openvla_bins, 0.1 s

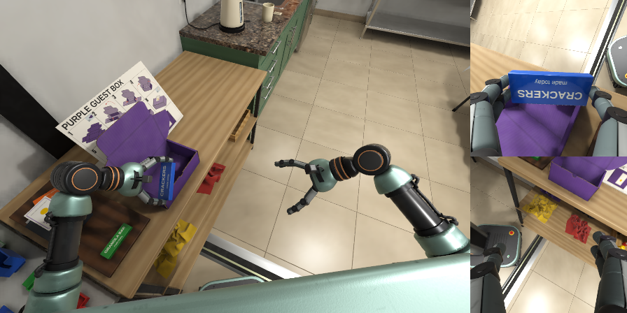R 155 90 611, -69 36 62, -12 -91 39, 126, tips 0 -74 145, 12 73 147, -12 73 147. L -222 74 628, 48 13 87, -6 99 -11, 113, tips 0 68 145, 12 -63 147, -12 -62 147. Base. Head -7 54. Camera 1532, 2 -58 -82

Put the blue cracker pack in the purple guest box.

128 128 128 128 128 128 255 128 128 128 128 128 128 128 128 128 126 120 141 126 122 148 199 128 128 128 128 128 128 128 128 128 128 128 128 128 128
